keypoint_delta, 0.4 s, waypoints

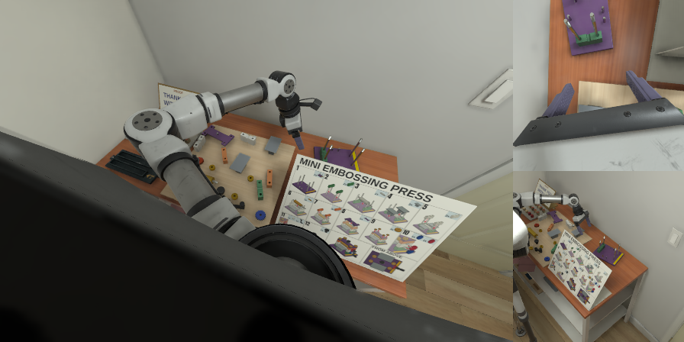R 167 481 486, 43 90 -2, -7 1 -100, 96. Base. Head 22 56. Camera 640, 0 83 56, 100 0 0

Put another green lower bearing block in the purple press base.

R388519413490501506508499505 B500500500
